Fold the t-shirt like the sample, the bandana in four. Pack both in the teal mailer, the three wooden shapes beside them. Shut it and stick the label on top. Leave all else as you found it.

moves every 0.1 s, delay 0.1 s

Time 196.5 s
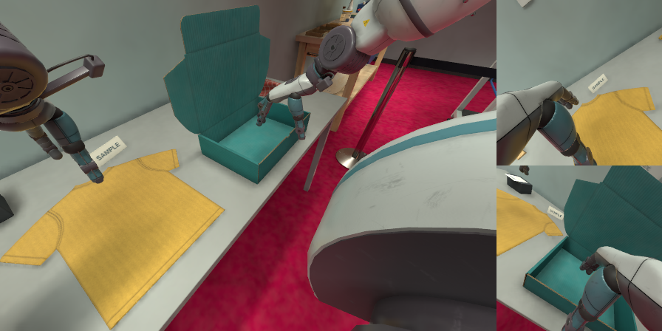C544 R525585378500600499417501556119t521486652i530630654m506630655e607448313 L411569322501600500583499444119t522514652i530370654m506370654e372528210 E444544

hold
E508498
E529493
E560485
E594476
E623468
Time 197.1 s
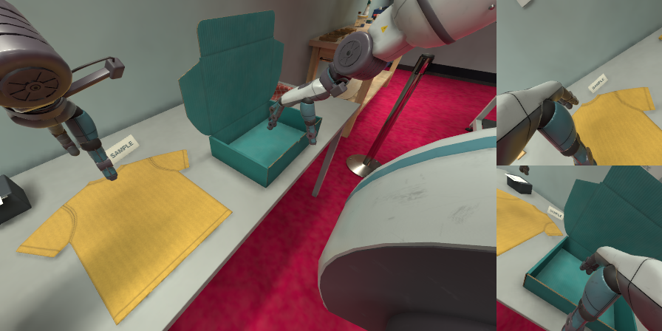C542 R546586372500600499425501567119t521486652i530630654m506630655e618449297 L425570333500600500575499433119t522514652i530370654m506370654e370528227 E452542

E645463
E657460
E658460
E648462
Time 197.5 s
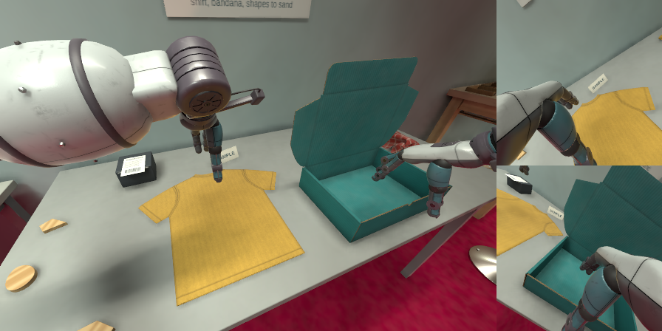C535 R610589330500600499467501594119t521486652i530630654m506630655e637452230 L486573355500600499533499406119t522514652i530370654m506370654e387531289 E481535

E627468
E597475
E561485
hold
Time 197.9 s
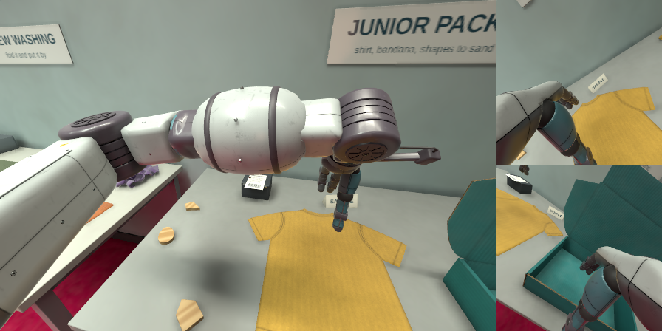C526 R649592254499600500523501597119t521486652i530630654m506630655e617456154 L557576341500600499477499403119t522514652i530370654m506370654e438535339 E514527

hold
hold
hold
hold
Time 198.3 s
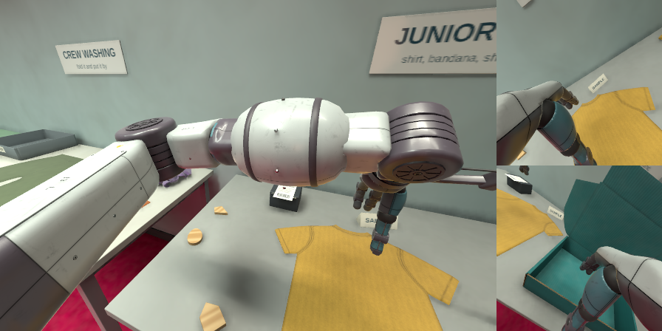C525 R651593237499600500534501594119t521486652i530630654m506630655e609456142 L570577334500600499466499406119t522514652i530370654m506370654e451536345 E520525

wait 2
E488497
E462490
E427482
E393475
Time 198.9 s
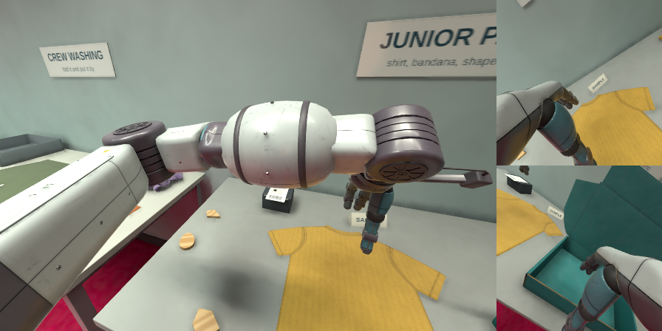C523 R649594255499600499522501597119t521486652i530630654m506630655e618457155 L556578342500600499478499403119t522514652i530370654m506370654e437536338 E513523

E370469
E360467
E365468
E385473
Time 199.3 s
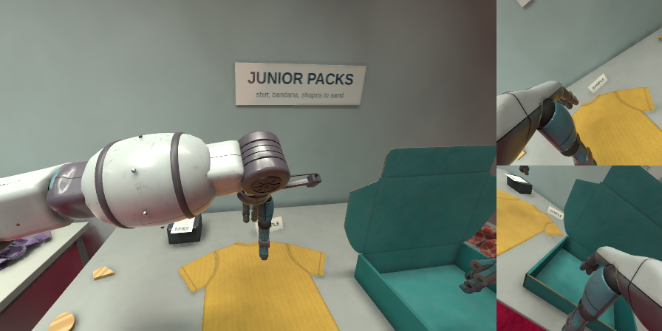C517 R618596320500600499475501597119t521486652i530630654m506630655e637460218 L496581354500600499525499403119t522514652i530370654m506370654e392539296 E486517

E418481
hold
hold
hold
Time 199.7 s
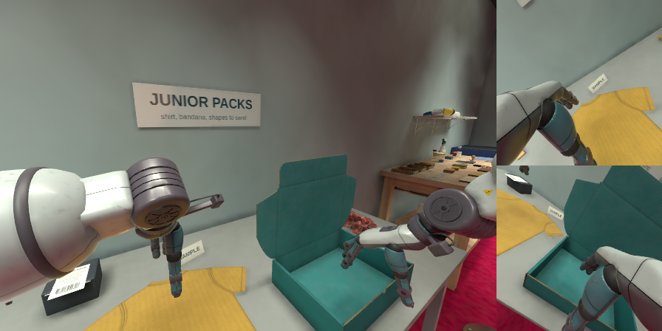C512 R578598355500600499443501582119t521486652i530630654m506630655e631462265 L451583345500600499557499418119t522514652i530370654m506370654e374541254 E465512

hold
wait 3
B500499500
B500494500
B500487500
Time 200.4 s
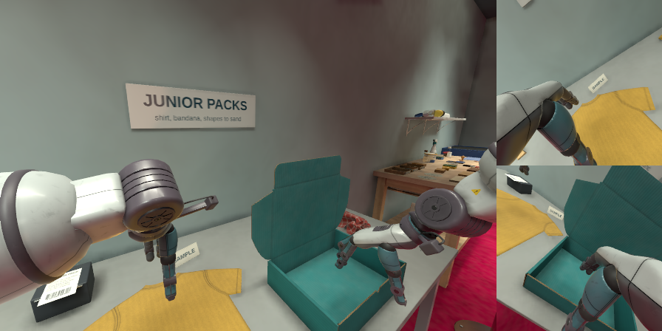C512 R577598356500600499442501582119t521486652i530630654m506630655e631462267 L451583345500600499558499418119t522514652i530370654m506370654e374541254 E465512

B500479500
B500473500
B500469500
B500466500
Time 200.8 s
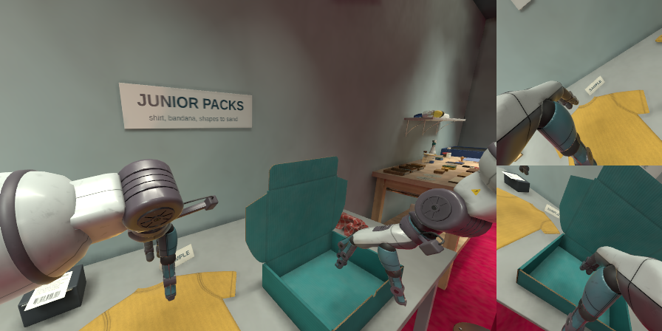C512 R577598356500600499442501582119t521486652i530630654m506630655e632462267 L450583345501600500558499418119t522514652i530370654m506370654e375541255 E465512

B500465500
B500466500
B500468500
B500472500
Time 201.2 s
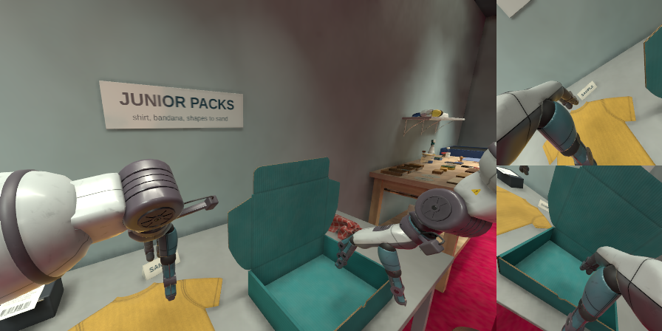C512 R577599356500600499442501582119t521486652i530630654m506630655e632462267 L450583345500600499558499418119t522514652i530370654m506370654e375541254 E465512

B500478500
B500485500
B500492500
hold
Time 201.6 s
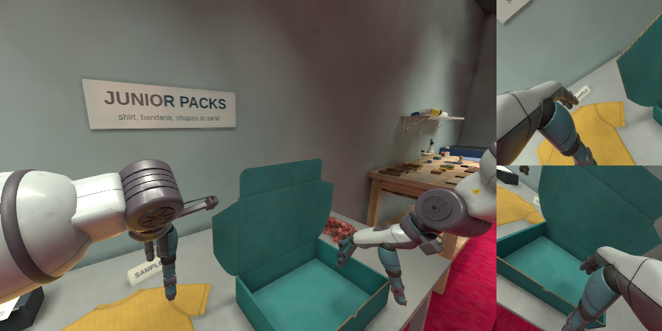C512 R577599356500600499442501582119t521486652i530630654m506630655e631462266 L450583345500600499558499418119t522514652i530370654m506370654e373541253 E465512

hold
hold
hold
hold
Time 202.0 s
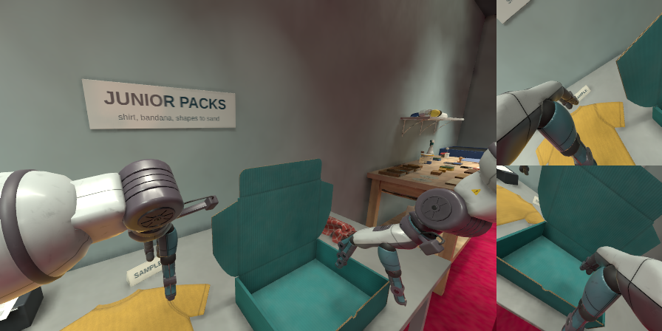C512 R577598356500600499442501582119t521486652i530630654m506630655e631462266 L450583345500600499558499418119t522514652i530370654m506370654e374541254 E465512

L496499510500502500500
L491499520500505500500
L486498531500507500500
L484498538500509500500e503502504
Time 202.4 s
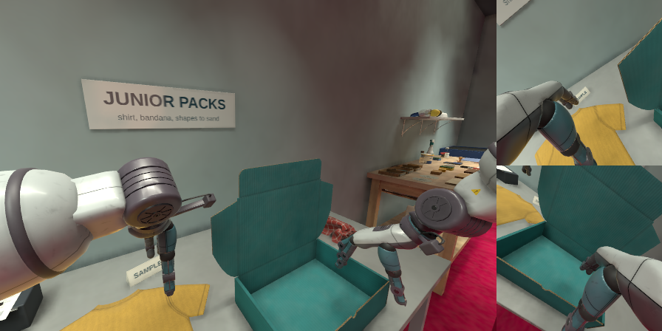C512 R577598356500600499442501582119t521486652i530630654m506630655e631462266 L448583350500600499554499416119t522514652i530370654m506370654e374542254 E465512

L484498543501510500500e505500506
L486498545501511500500e506501507
L489498545501511500500e510503512
L492499545501511500500e512505514
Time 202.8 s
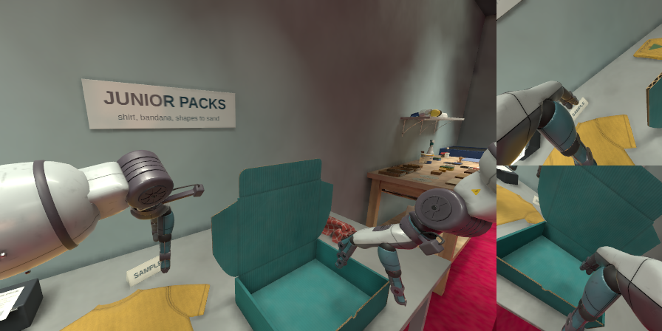C512 R577599356500600499442501582119t521486652i530630654m506630655e631462267 L442582368500600498541498409119t522514652i530370654m506370654e377543258 E465512

L496500546502512500500e515505517
L499499547502513500500e519503520
L505500546502514500500e522504522
L510501544502515500500e525505524
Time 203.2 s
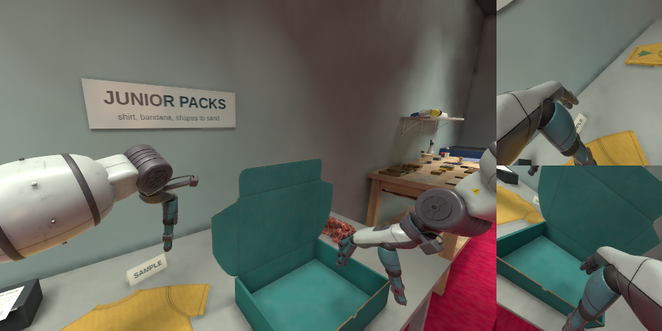C512 R577598356500600499442501582119t521486652i530630654m506630655e631462266 L440581386500600498524499403119t522514652i530370654m506370654e386543267 E465512

L516502541502517500500e526506523
L521501538502517500500e529505524
L525502536501517500500e533505525
L529503536501516500500e537504525
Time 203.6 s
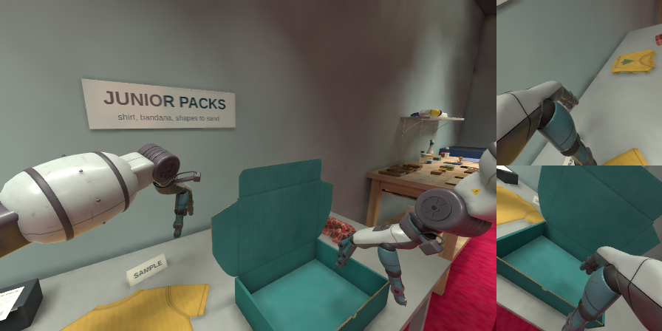C512 R577599356500600499442501582119t521486652i530630654m506630655e631462266 L447582403500600499501499400119t522514652i530370654m506370654e398545277 E465512

L531506536501516500500e541504525
L533506534501515500500e544493525
L534506532501514500500e546485522
L535504532502513500500e553490524
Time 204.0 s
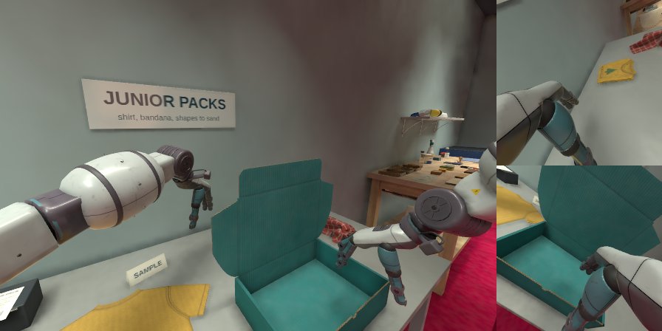C512 R577598356500600499442501582119t521486652i530630654m506630655e631462266 L460584417500600499479499402119t522514652i530370654m506370654e417542287 E465512

L534504530501512500500e561500523
L534505528501511500500e567502521
L528505521501509500500
L521506513501506500500e546496511
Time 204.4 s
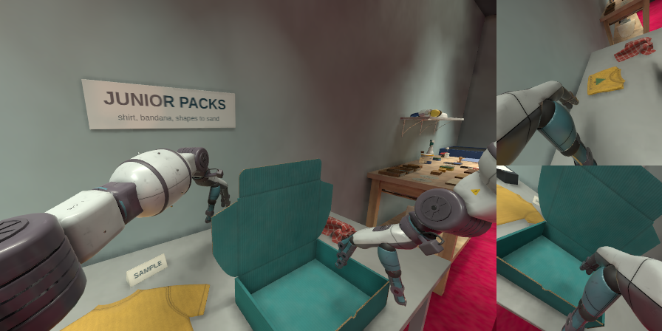C512 R577599356500600499442501582119t521486652i530630654m506630655e630462266 L473585429500600499462499407119t522514652i530370654m506370654e443542296 E465512

L513504508501504501500e534490504
L506499505e521490501
Re501500500 Le507494500
hold
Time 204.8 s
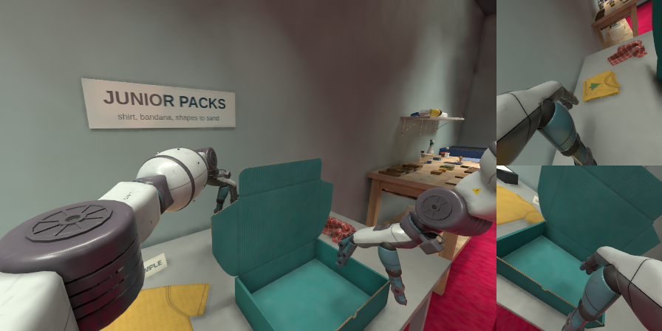C512 R577598355500600499442501582119t521486652i530630654m506630655e630462266 L478585432499600500458500409119t522514652i530370654m506370654e453539298 E465512

hold
L500501500
hold
hold
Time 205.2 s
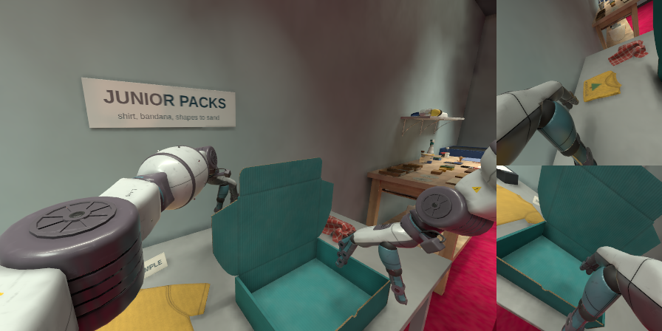C512 R577598355500600499442501582119t521486652i530630654m506630655e631462265 L478585432500600500458500409119t522514652i530370654m506370654e453538297 E465512

hold
L500501500
hold
hold
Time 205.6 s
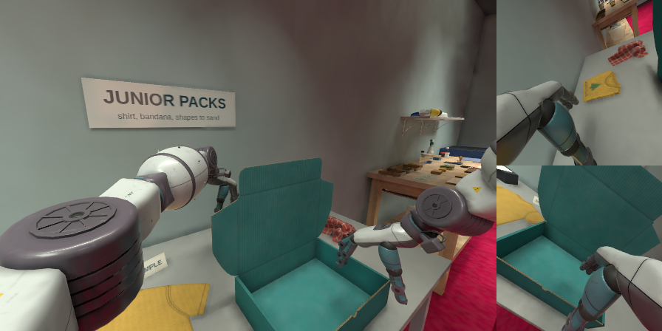C512 R577598355500600499442501582119t521486652i530630654m506630655e631462265 L478586432500600500458500409119t522514652i530370654m506370654e453539297 E465512

hold
L493500496500499500500t500499500
L484502491500498500500t500495501i500504501m500502500
L472503484500496499500t500499500i500501500m500501500
L467505479500495499500t500498501i500503501m500505500
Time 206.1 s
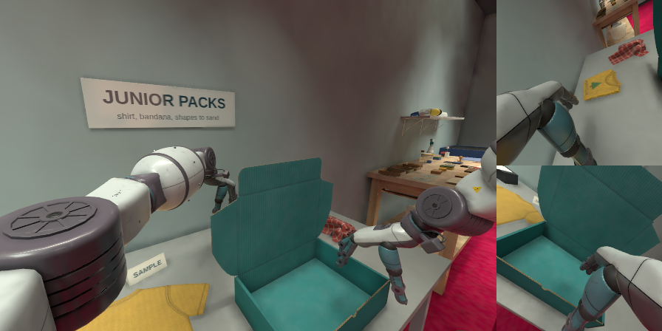C512 R577598355500600499442501582119t521486652i530630654m506630655e630462265 L474586429499600500460500409119t522511653i530373654m506371654e438537295 E465512

L464505476500495499500t500496501i500505500m500507500
L465504476500495499500t500492501i500509501m500510500e445502479
L465504477500495499500t500489500i500510500m500511500
L466505477500495500500t500497500i500501500m500501500
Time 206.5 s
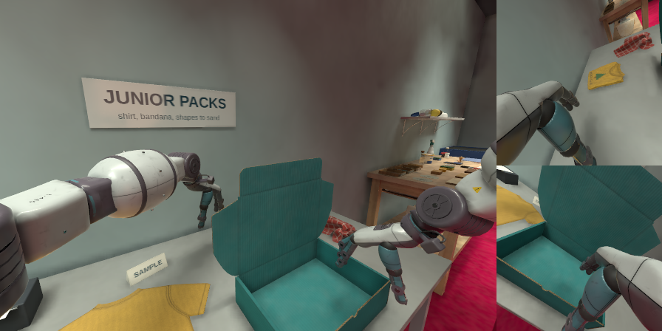C512 R577598356500600499442500582119t521486652i530630654m506630655e631462266 L462588421499600501466500406108t522507654i530379655m506378654e419537288 E465512

L465507477499495500500t500488501i500506501m500504500
L465505477499495499500t499500500i500501500e464497478
L465504477499495499500t499496499i500505499m500507500e466494476
L466504477499495500500t500497499i500506499m500508500
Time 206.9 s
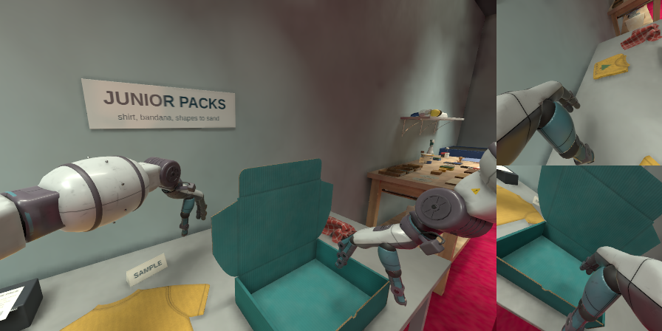C512 R577599356500600499442501582119t521486652i530630654m506630655e631462266 L445592411500600501474501403092t521497654i530385655m506384654e398537276 E465512

L466505477499495500500t500492499i500509499m500510500
L467505478500495500500t500490500i500510500m500511500
L473504483500496500500t500489500i500511500m500511500e478499481
L481503488t500495500i500506500m500505500e486498487
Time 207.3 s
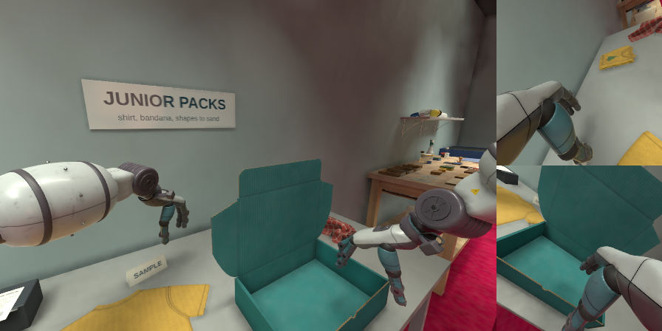C512 R577599356500600499442501582119t521486652i530630654m506630655e631462267 L433593402500600501480501402076t521491653i530394654m506395654e389537269 E465512

L491501494499499500500t500496500i500505500m500504500e494496493
L497500498t500497500e498498497
Lt500495500i500504500m500503500
Lt500500501i500501500m500501500
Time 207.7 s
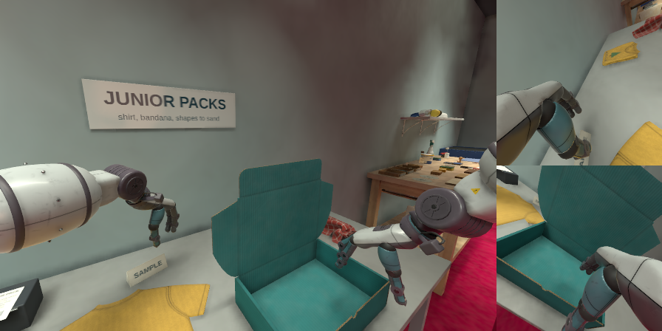C512 R577599356500600499442501582119t521486652i530630654m506630655e630462267 L428594399500600501482500402061t521484653i530402654m506402654e385536265 E465512

Lt500499500
Li500499500m500499500
L500499500t500499500
L499499500
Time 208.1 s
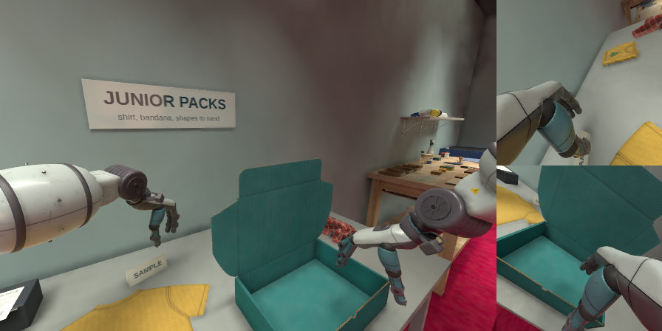C512 R577598356500600499442501582119t521486652i530630654m506630655e631462266 L428594399500600500482500402059t521482653i530403654m506402654e385535265 E465512

hold
hold
hold
B496500500
B485500500
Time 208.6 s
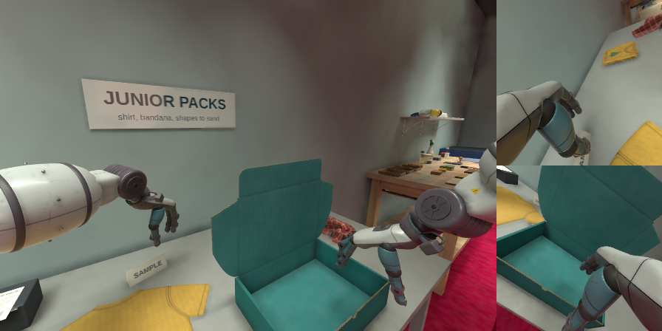C512 R577598356500600499442501582119t521486652i530630654m506630655e631462266 L428594399500600500482500402060t521482654i530402654m506402654e385535265 E465512

B469500500
B454500500
B444500500
B441501500
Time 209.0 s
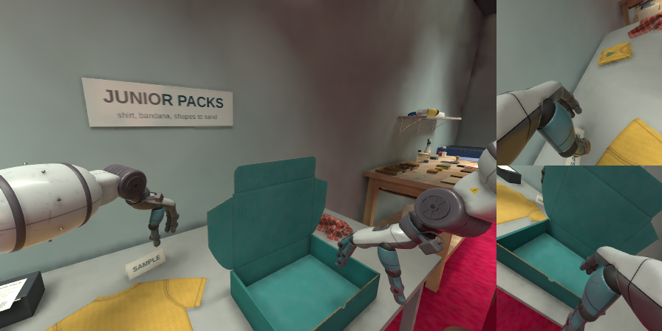C512 R577599355500600499442501582119t521486652i530630654m506630655e633462263 L428594399500600500482500402060t521482654i530402654m506402654e387535262 E465512

B445501500
B454500500
B468500500
B485500500
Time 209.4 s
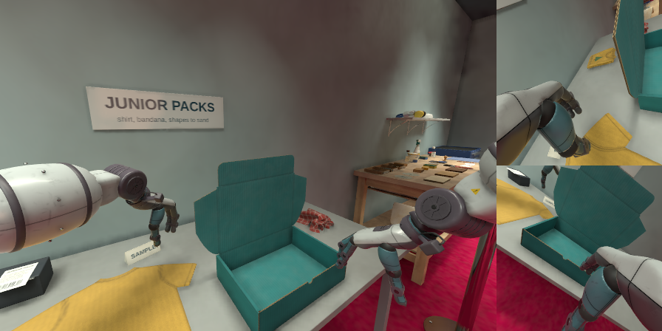C512 R577598356500600500442500582119t521486652i530630654m506630655e631462266 L428593399499600501482500402060t521482654i530402654m506402654e385536265 E465512

hold
hold
hold
hold
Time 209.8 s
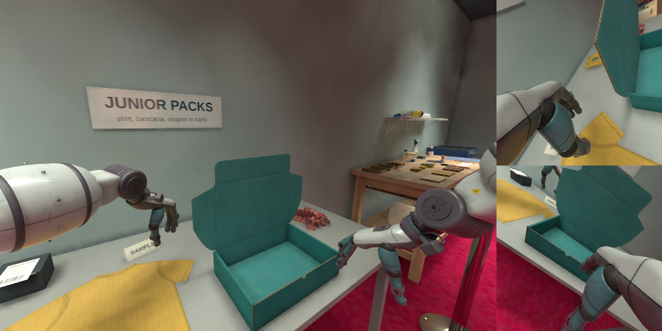C512 R577599356500600499442500582119t521486652i530630654m506630655e631462266 L428594399499600500482500402060t521482654i530402654m506402654e385535265 E465512

hold
hold
L500500500
hold
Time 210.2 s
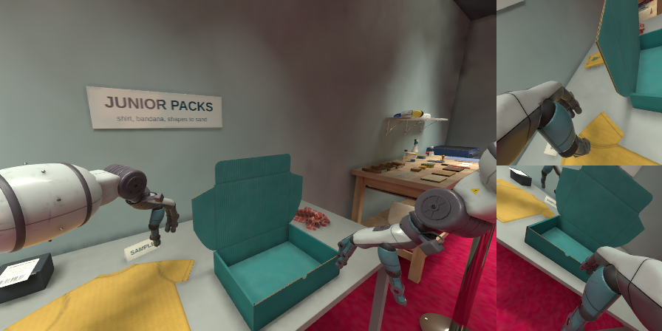C512 R577598356500600499442500582119t521486652i530630654m506630655e630462267 L428593399499600500482500402060t521482654i530402654m506402654e385536266 E465512

hold
hold
E505505
E526526
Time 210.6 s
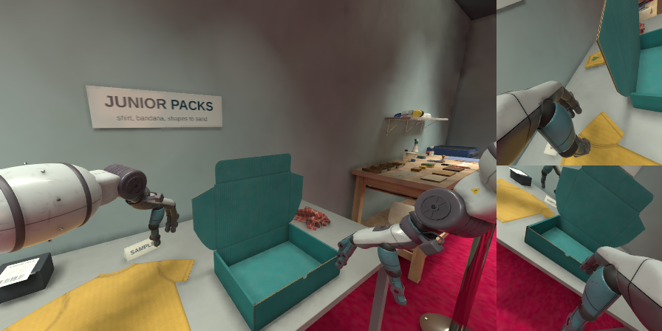C512 R577598356500600499442501582119t521486652i530630654m506630655e630462266 L428594399500600500482500402060t521482654i530402654m506402654e385535265 E465512

E557558
E587588
E602602
E594594
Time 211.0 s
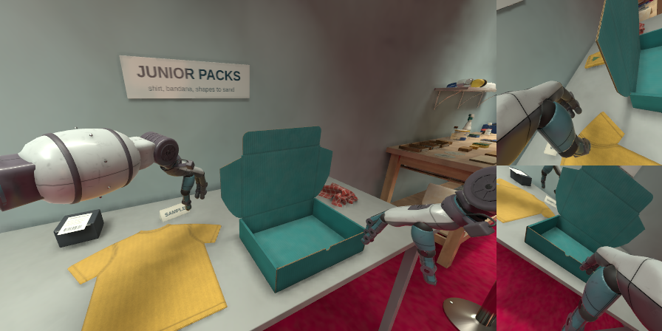C525 R605593334500600499463501593119t521486652i530630654m506630655e637456235 L470588411500600500460500408060t521482654i530402654m506402654e397529291 E478526

E566566
hold
hold
hold
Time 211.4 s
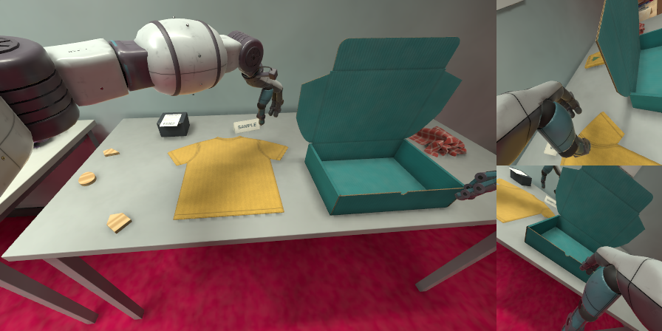C541 R631586303500600499490501599119t521486652i530630654m506630655e634449199 L522581414500600500436500423060t521482654i530402654m506402654e420523319 E494542

hold
hold
hold
R490500504t500501500i500499500m500499500 L501503500t500499500i500501500m500501500
R479500508t500503501i500498501 L503506500t500498500m500502500
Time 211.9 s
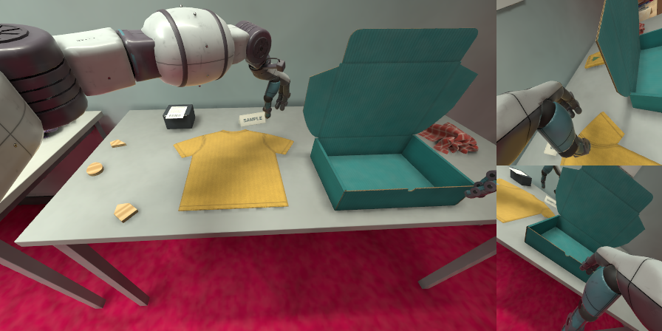C542 R632586302500600499491501600119t521486652i530630654m506630655e634449198 L524581414500600500436500424060t521482654i530402654m506402654e420523320 E495542

R466499513t500512503i500492502m500495500 L505509501500499500500t500497500m500501500
R460499515t500505501i500496501m500497500 L505511502t500492499i500505500m500502500
R463499514t500505500i500495500m500495500 L505510501t500498500i500503500m500503500
R471500511i500498499m500495500e490492521 L504508500500499499500t500495499i500503500
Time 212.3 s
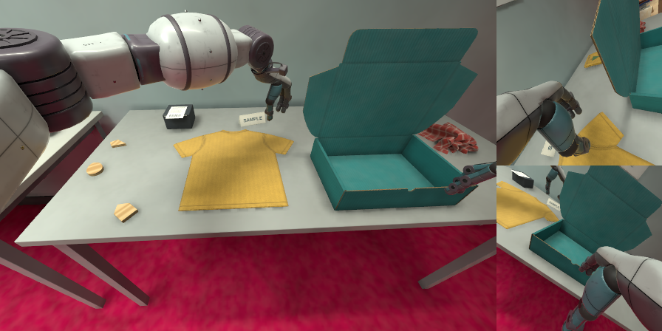C542 R618585307500600499491501600110t521495654i530623655m506627654e625441213 L526585414500600500436500423052t521477653i530405654m506404654e423525320 E495542

R476500509m500495500e498498513 L504506500t501488498i500508499m500506499
R474500509t500507501i500496501e500501512 L505506500500499500500t499500500i500501500m500502500
R466500513t500503500i500498500e498500517 L506508500t500503500
R458500516t500505500i500495500m500496500e497500523 L507511501t499506501i500498500m500500501
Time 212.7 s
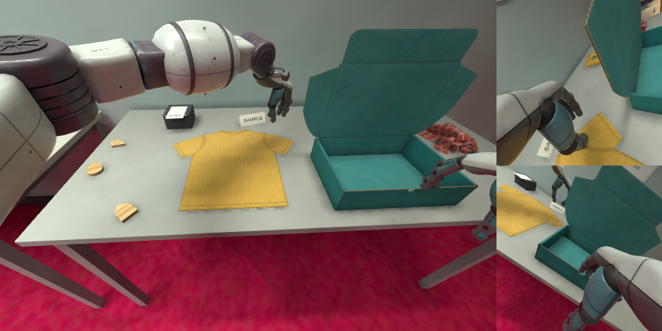C542 R609585311500600499491501600105t521496653i530621655m506622654e623440218 L528587415500600500437500422040t522470652i530411654m506409654e423526321 E495542

R455500518t500503499m500495500e497500527 L508512502500499500500
R455500518t500504500i500496500m500493500e497501529 L509512501i501500500
R456500519t500505500i500495500m500495500e497503530 L509511500t500496500i500502500m500502499
R457500519t500506500i500495500m500494500e497505531 L509510501500499500500t500498500i500501500
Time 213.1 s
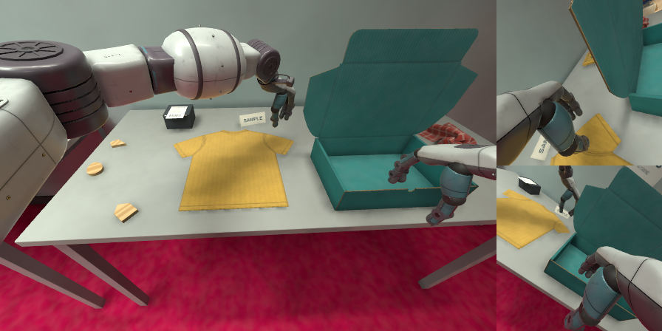C542 R589585319500600499491501600092t522502653i530615655m506615654e620439233 L532592415500600500438500422047t521476653i530409654m506408655e427528322 E495542

R456500519i500495500m500495500e503510530 L509511501t500497500
R455500518501500500500t500505500i500495500m500493500e512517529 L509511501t500500501i500499500
R455501517t500505500i500495500e519523530 L508512500t500499500m500499500
R456501518t500505500i500494500m500494500e522529533 L508511501501499500500t500495499i500503500m500501500
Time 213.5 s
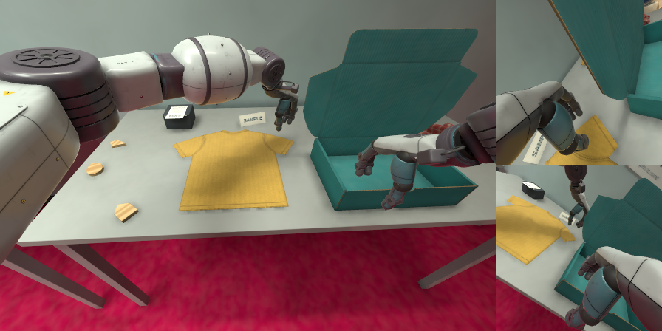C542 R570585327501600499491501600079t522508653i530608655m506608654e621444246 L535597415500600500439500421043t521473654i530409654m506410654e431531322 E495542

R456503519t500504500i500495500m500495500e523535539 L507511501t500499500i500501501
R457505519501501501500t500504500i500495500m500493500e522540544 L506510501500499500500t500499500i500499501m500499501
R457509519t500504500i500495500e518544549 L504511501t500495499i500502499m500501500
R458512520t500506500i500493500m500494500e512546552 L504512500t500499500i500503500
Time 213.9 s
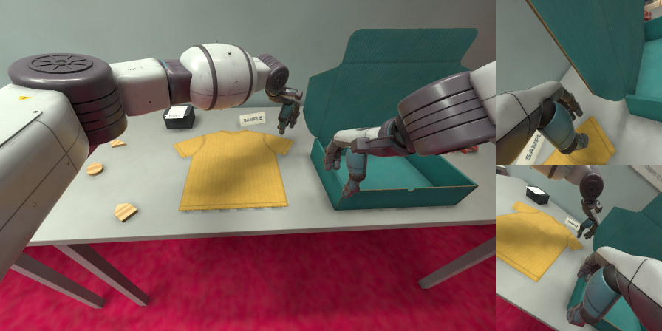C542 R552586335501600500493500600068t522514653i530602655m506601654e628458265 L538601415500600500440500420041t521471653i530410655m506410654e434533323 E495542

R458515519t500509500i500495500m500495500e505547553 L504513500t500499500m500501500
R461519518501501501500t500506500i500494500m500493500e497542551 L504513500t500497500i500504500m500501500
R465527516t500506500i500495500e483532549 L504515500t500501500i500501500m500501500
R471534513t500507500i500495500m500495500 L504515500t500501500i500501500m499500500
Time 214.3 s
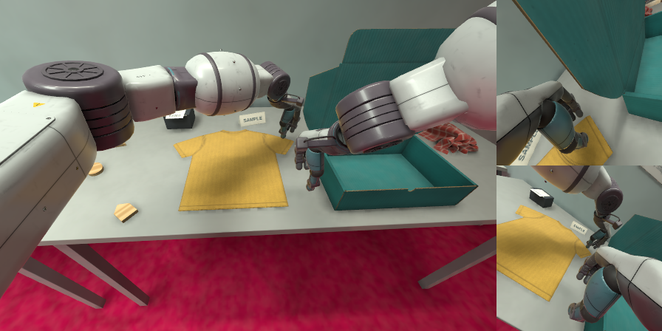C542 R536593342501600500494500600053t522522653i530595655m506594654e625474286 L539606415500600500440500420035t521468653i530414655m506411654e435536323 E495542

R478540509t500503500i500495500m500495500 L503514501t500498500i500503500m500501500
R486541506t500503500i500495500m500495500 L502512501t500501500i500501500m500502500
R493534503t500503500i500495500m500495500e501536523 L502509500t500499500i500501500m500501500
R497522501i500496500e510534513 L501506499t500502500i500498500m500502500
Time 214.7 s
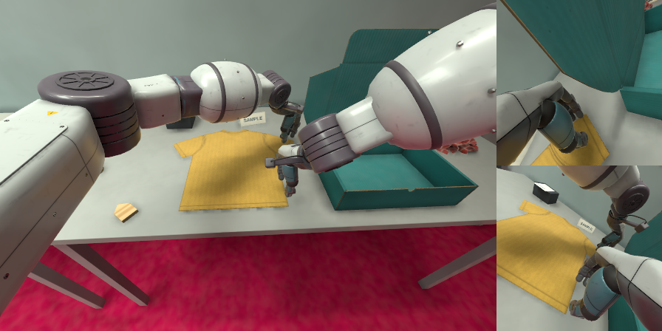C542 R528609346501600500494500600042t522526653i530589655m506588654e618485300 L541612416500600500440500420034t521468653i530416655m506413654e437539323 E495542

R500511499500500501500t500504500m500498500 Li500499500
R500503499t500504499i500497499m500498499
Rt499500500i500499500m500499500
Rt499500500
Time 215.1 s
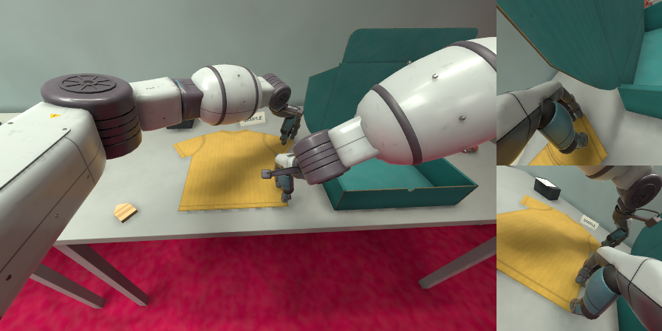C542 R527613346500600500494500600034t522531653i530585654m506585654e620490302 L541613415500600500440500420035t521469653i530415655m506414654e437539323 E495542

Rt500504500i500497500m500499500
R501502500t500501500i500501500m499500500 L501502501
R500503500i500501500 L500503500
R500503500m500501500 L500504500
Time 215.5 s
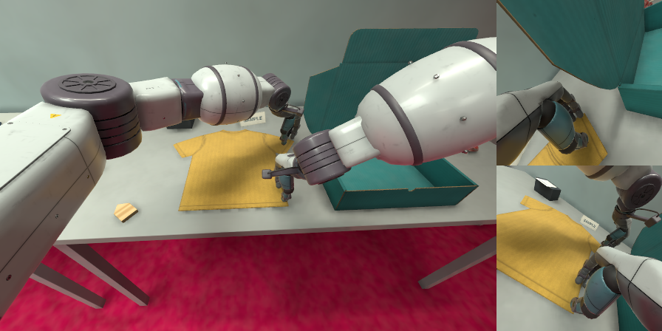C542 R527613346500600500494500600032t522532653i529584654m506585654e620491302 L541613416500600500440500420035t521470653i530415655m506414654e437540323 E495542

R500503500 L500504500
R500503500 L500504500
R500503500 L500504500
R500503500 L500504500
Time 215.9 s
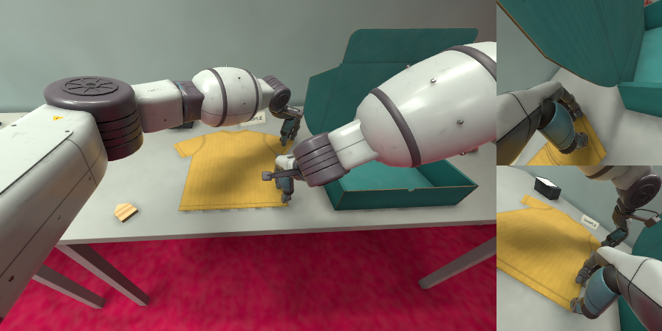C542 R527614346500600500494500600034t521531653i530585654m506585654e620491302 L541615416500600500440500420035t521470653i530415655m506414654e437540323 E495542

R500503500 L500504500
R500503500 L500503500
R500503500 L500503500
R500503500 L500504500
